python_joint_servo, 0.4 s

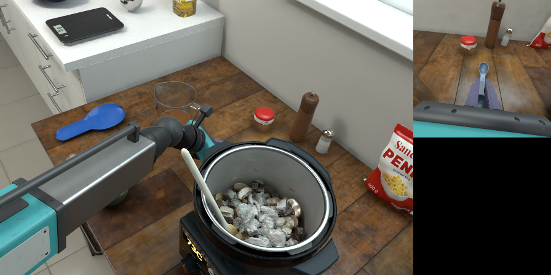R joints 67 75 219 -40 -36 -126, 298 -863 22, -9 -76 -64, -99 12 0, 15. Torso joints 626. Camera -176 -356 767, 54 -46 -71, -60 -80 6
arm.servo_j([1.178, 1.309, 0.219, -0.699, -0.628, -2.198])
arm.gripper.move(0.015)
torso.move(0.626)

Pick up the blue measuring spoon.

arm.servo_j([1.152, 1.370, 0.185, -0.595, -0.740, -2.267])
arm.gripper.move(0.000)
